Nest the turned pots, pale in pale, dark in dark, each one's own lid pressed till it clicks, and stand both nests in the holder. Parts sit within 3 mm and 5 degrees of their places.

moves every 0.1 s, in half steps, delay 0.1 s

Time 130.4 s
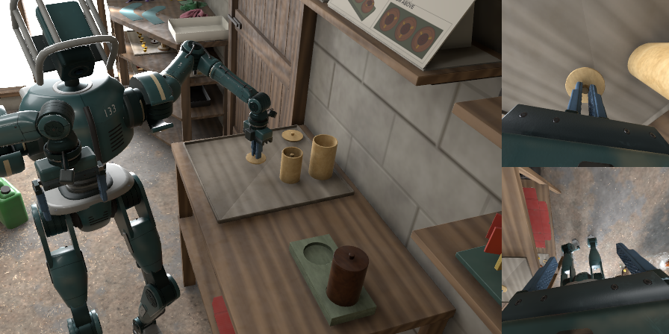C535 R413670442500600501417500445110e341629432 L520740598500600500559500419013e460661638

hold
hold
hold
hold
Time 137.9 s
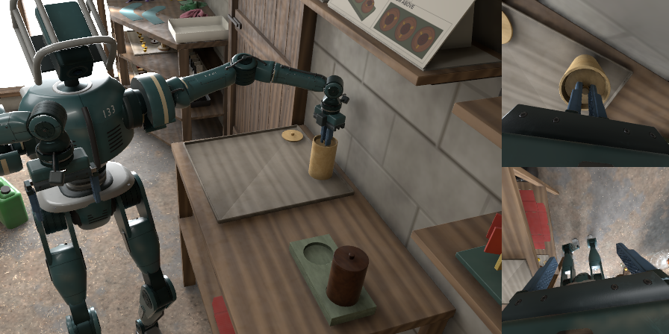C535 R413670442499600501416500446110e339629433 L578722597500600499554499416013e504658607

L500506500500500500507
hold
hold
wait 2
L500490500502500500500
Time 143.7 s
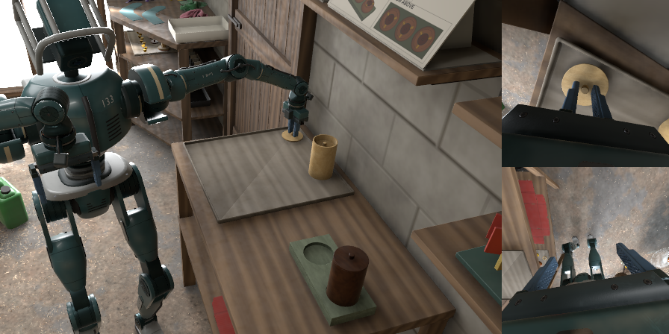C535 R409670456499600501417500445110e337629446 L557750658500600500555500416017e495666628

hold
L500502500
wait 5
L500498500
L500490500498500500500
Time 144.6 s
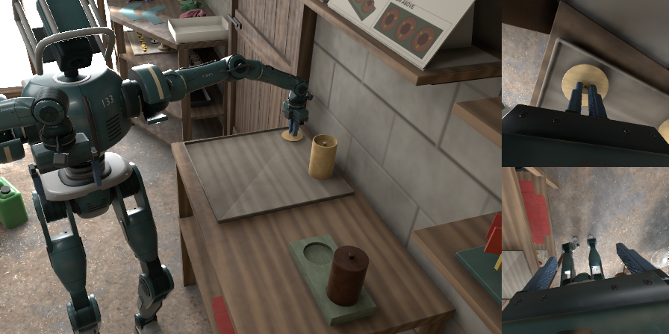C535 R409670456499600501417500445110e336629446 L557750658500600500555500416013e495666628

L498474500
L498458500
L500454502
L500464500
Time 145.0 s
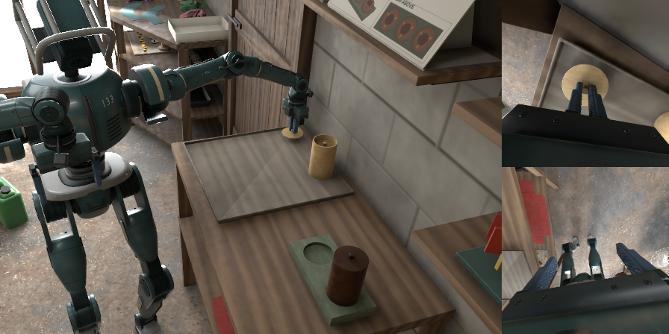C535 R409670456499600501417500445110e337629446 L557744658500600500555500416013e492662631

L500480500
L500492498
hold
hold
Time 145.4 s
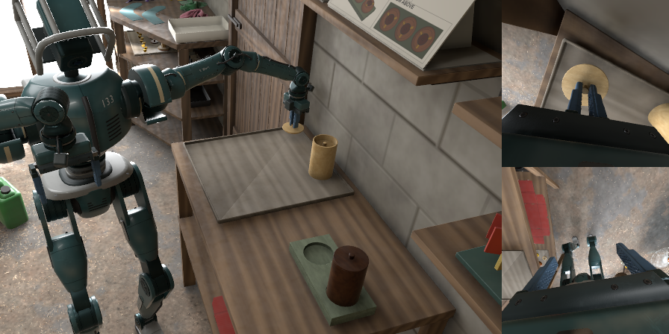C535 R409670456499600501417500445110e337629446 L557741658500600499555500416013e491661631

hold
B505499500
B516496500
B529492501
L502498496502500500500 B536490501
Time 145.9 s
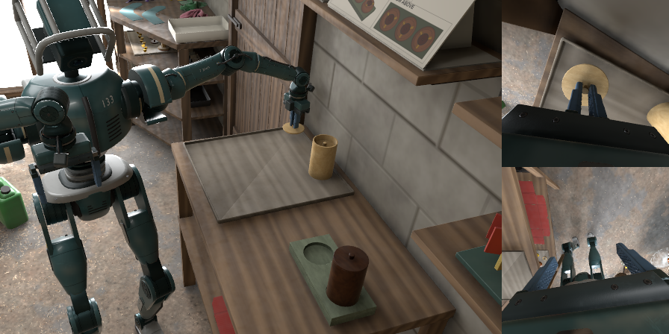C535 R411669453499600500417500445110e339629441 L558741655500600499555499416013e493661626

B532492501
B518495501
hold
hold
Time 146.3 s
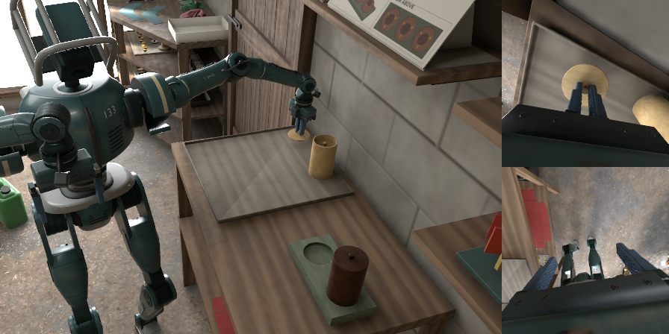C535 R415670441499600501417500444110e342629432 L562740644500600500555500417013e496660617

hold
hold
hold
hold
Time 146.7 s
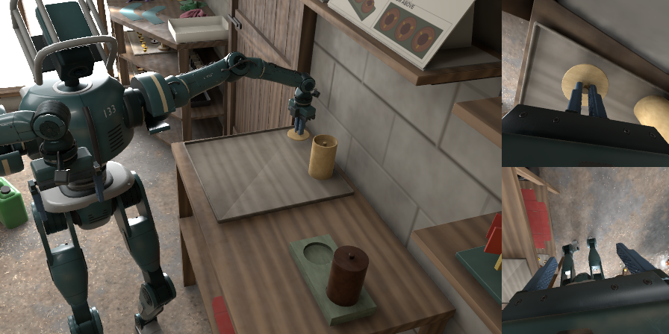C535 R414670442499600501417500444110e342629432 L561740645500600500555500417013e496660618

hold
hold
L503488490
L509472479
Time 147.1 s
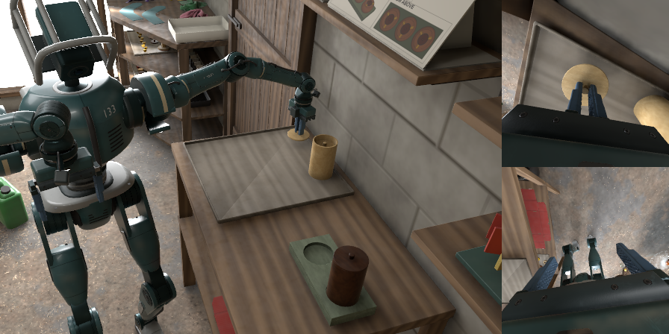C535 R414670442499600501417500444110e342629432 L561740645500600500555500417013e496660618

L515448461
L519432446
L522420438
L524418436
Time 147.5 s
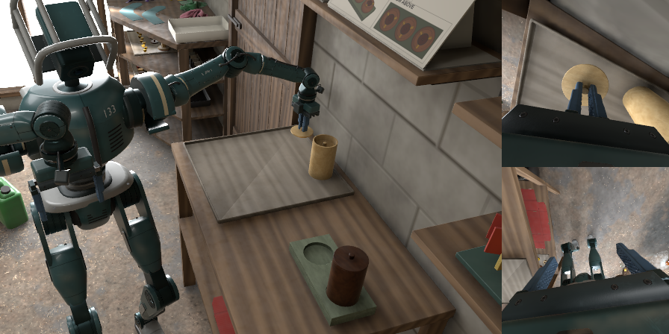C535 R414670442499600501417500444110e342629432 L564729636500600500555500417013e494653618

L524420434
L527426429
L530444419
L533464409
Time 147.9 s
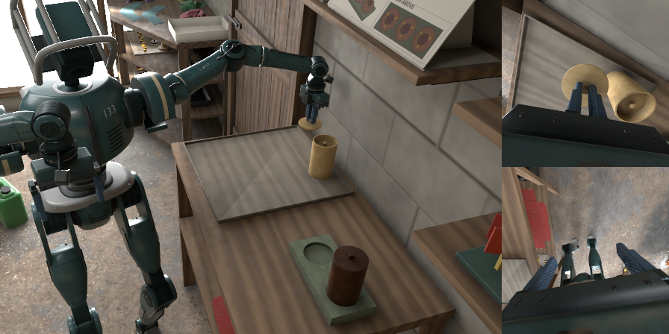C535 R414670442499600500417500444110e342629432 L569712622500600500555500417013e496650615

L536478404
L535486408
L527498425
L518508448
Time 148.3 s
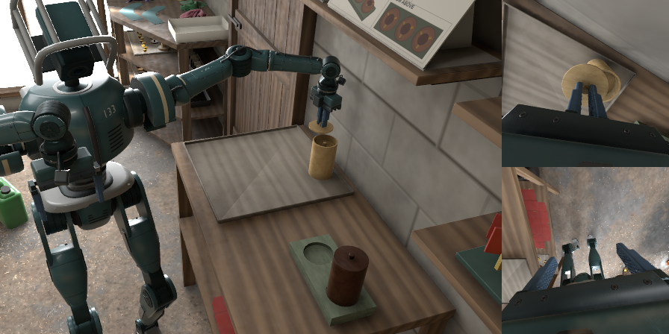C535 R414670442499600500417500444110e342629432 L576708603499600500555501417013e502655609

L512510471498500498500
L506508487
hold
hold
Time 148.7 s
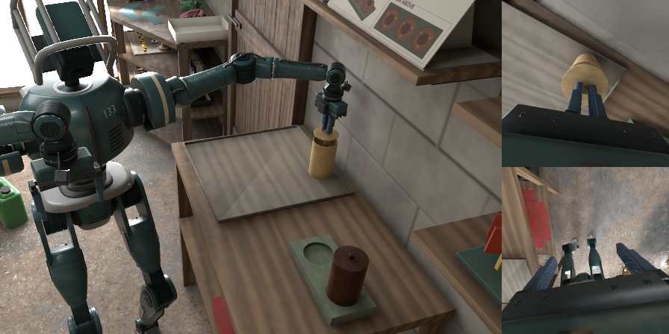C535 R414670442499600500417500444110e342629432 L578709598500600500555500417013e503657608

hold
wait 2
L502510500
L502520498
L502526498
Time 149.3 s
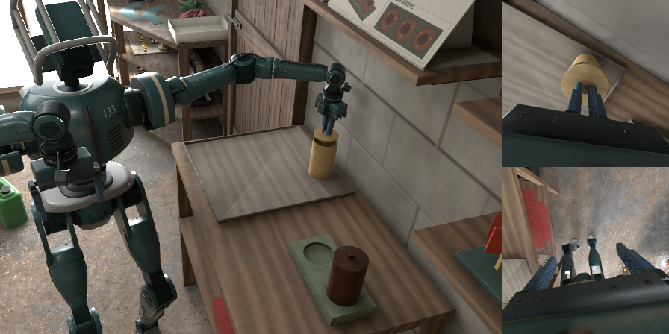C535 R414670442499600501417500444110e342629432 L578711598500600500555500417013e504657607

L500526498
L500522500
L500520500
L500518500
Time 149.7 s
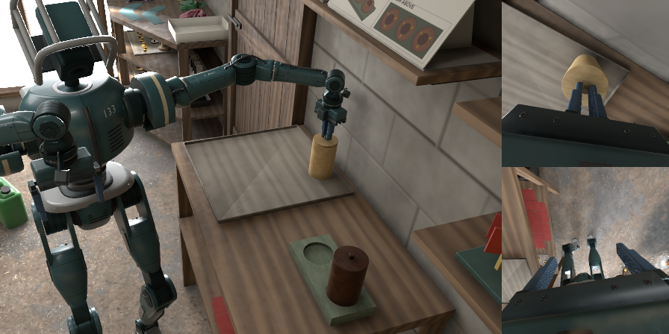C535 R414670442499600501417500444110e342629432 L578716598500600500555500417013e504658607

L500522500
hold
hold
hold
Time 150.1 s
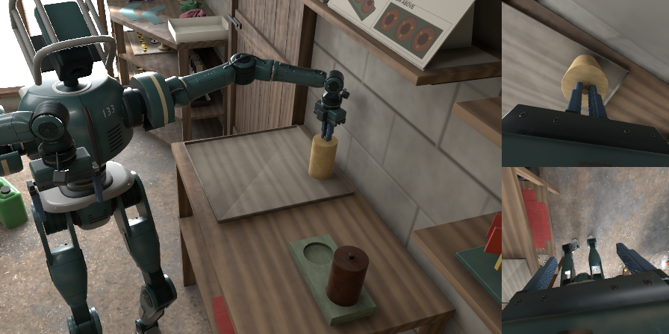C535 R414670442500600501417500444110e342629432 L578716598501600499555499417013e504658608

L502508498
L500496496
L499476488
L497456475
L492456449
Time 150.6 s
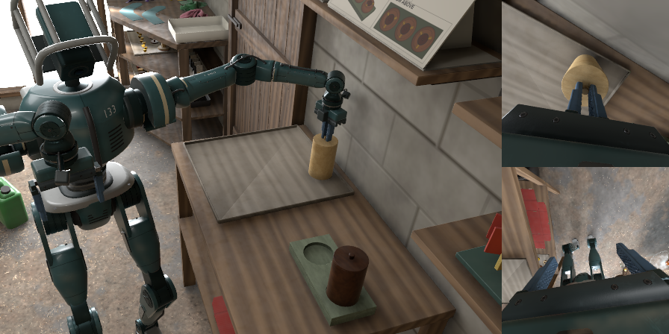C535 R415670442499600501417500444110e342629432 L578714596500600500555500417013e504658607

L489468422500500500500
L486482400
L485486391
L485488387
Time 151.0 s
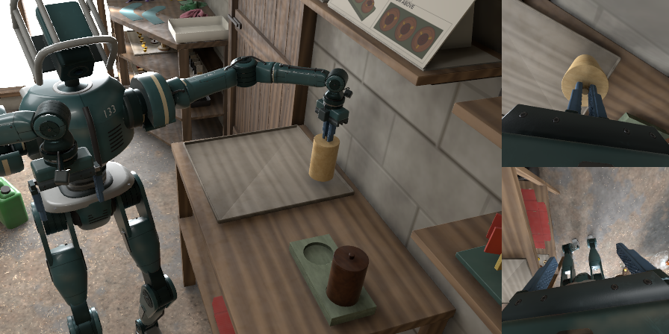C535 R415670442499600500417500444110e342629432 L576708579500600501555501417013e506662604

L485488387
L485490387
L485488387
L484486385
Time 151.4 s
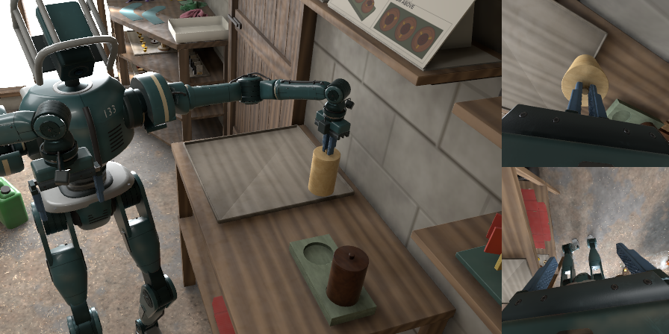C535 R415670442499600500417500444110e342629432 L573706557500600501555501416013e512675592

L484488385498500500500e523518424
L483490387e518500432
L485488387e517488429
L486488385e514488421
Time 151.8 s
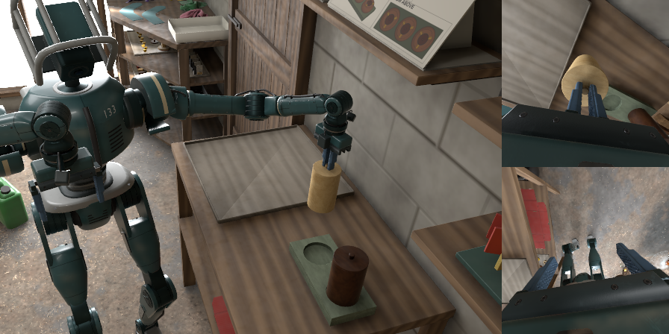C535 R415670442499600500417500444110e342629432 L569703533500600500555500417013e517677576

L485488387e510484421
L483488387e504486414
L485486389e499484409
L485490393
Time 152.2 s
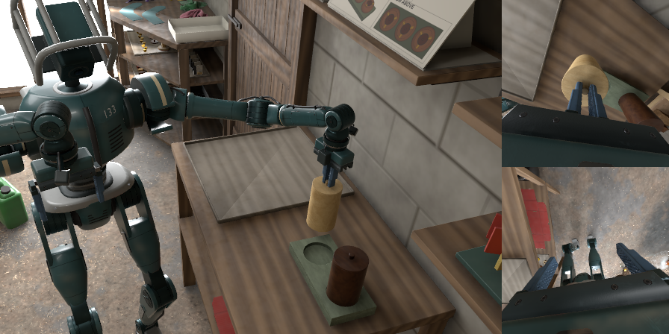C535 R415669442499600500417500444110e342629432 L566701510500600500555500417013e518674558

L487492404
L489500424
L490506446
L496510469
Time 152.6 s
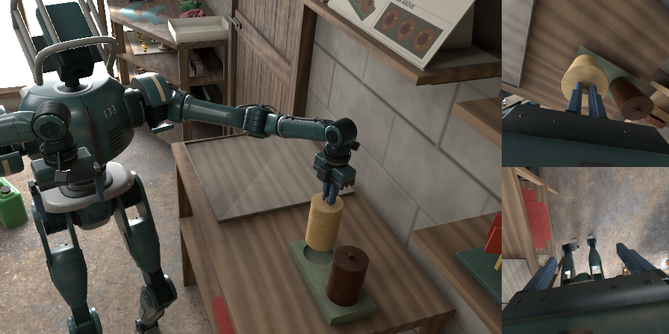C535 R414670442499600501417500444110e342629432 L564701491500600501555501417013e515671543

L498508486
hold
hold
L500496500
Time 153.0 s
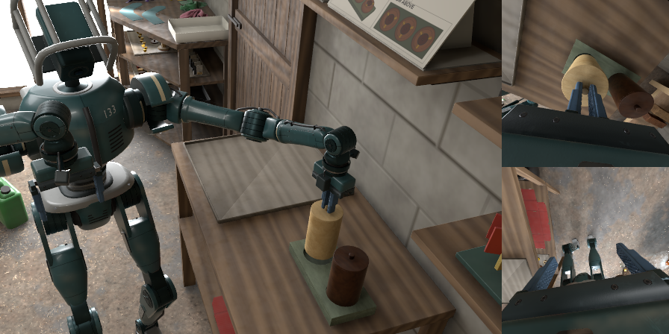C535 R415670442499600501417500444110e342629432 L563702488500600500555500416013e515671541

hold
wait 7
L498508504
L497520506
L498528504
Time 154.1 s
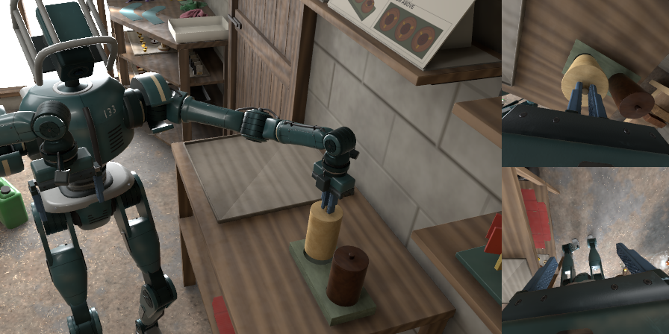C535 R414670442499600501417500444110e342629432 L563704489500600500555500417013e515673542

L498526500
L498522500
L500516500
L500508500
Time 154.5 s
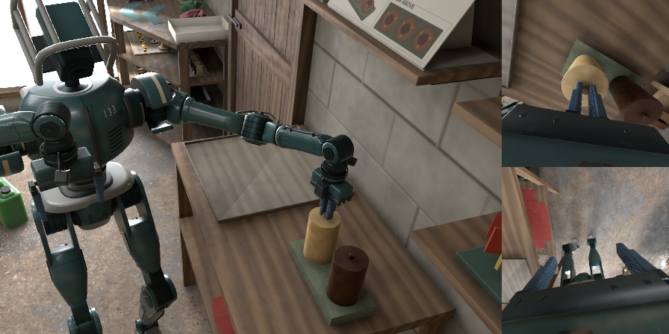C535 R414670442499600501417500444110e342629432 L563710489500600500555500417013e515676543

L500506500500500498510
L498502500500500498507
hold
hold
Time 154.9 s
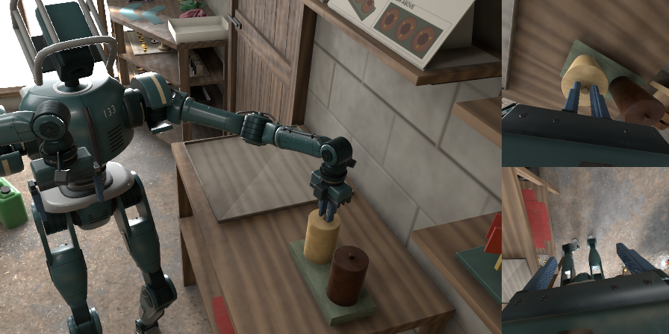C535 R414670442499600501417500444110e342629432 L563710489501600500555500417020e515676544

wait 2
L496484503500500502500
L485464504500500502520
L462440512e509484529
L438430517e512476554
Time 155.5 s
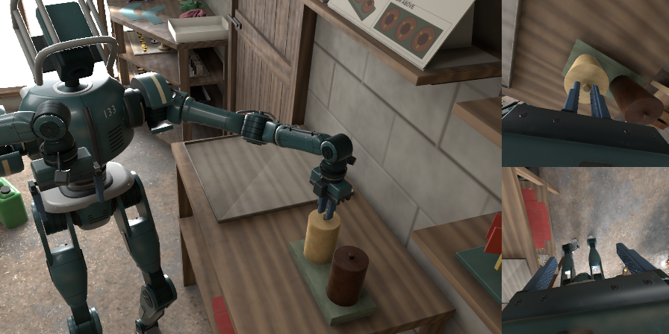C535 R414670442499600501417500444110e342629432 L561706490500600500555500417029e516675546

L423426523e512466564
L418432524500500502500e511456562
L433448520e506460549
Re500496500 L454466515e502470531
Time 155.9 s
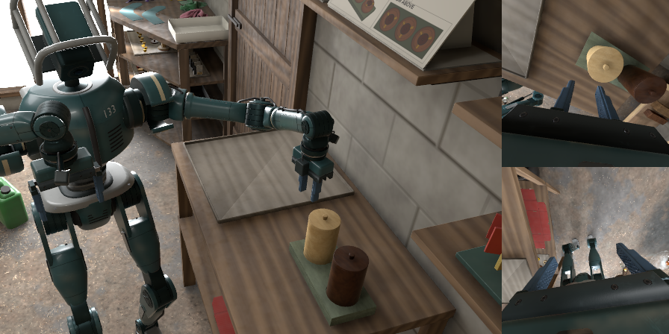C535 R414670442499600501417500444110e342628432 L546691494501600500555499416040e518667559

L477484507e501484512
hold
L498500500500500502500
hold
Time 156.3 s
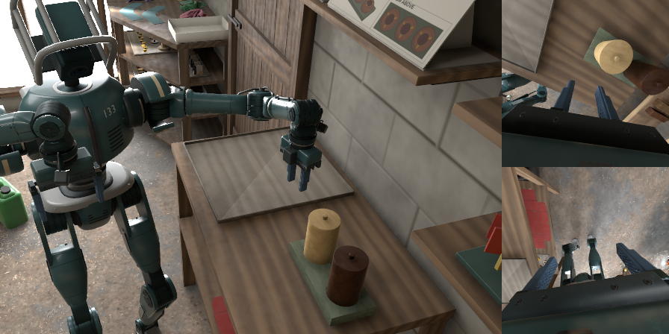C535 R414670442499600501417500444110e342628432 L541688496500600500555500417040e518665560

hold
hold
hold
hold
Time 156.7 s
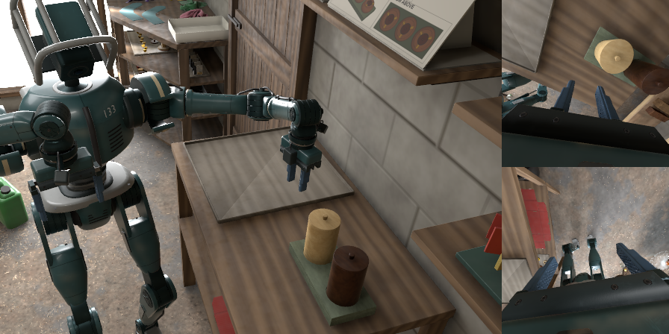C535 R414670442499600501417500444110e342628432 L541688496500600500555500416040e518665560

hold
hold
hold
hold
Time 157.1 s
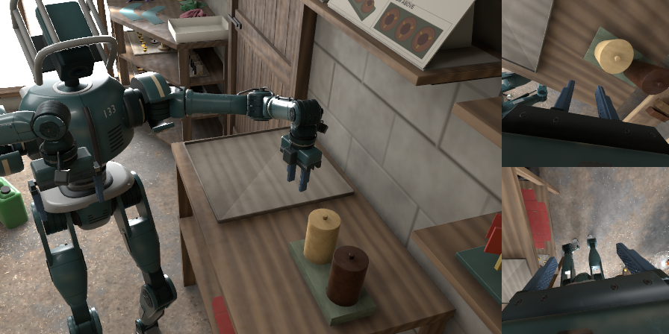C535 R414670442499600501417500444110e342628432 L541688496500600500555500416040e518665560

done
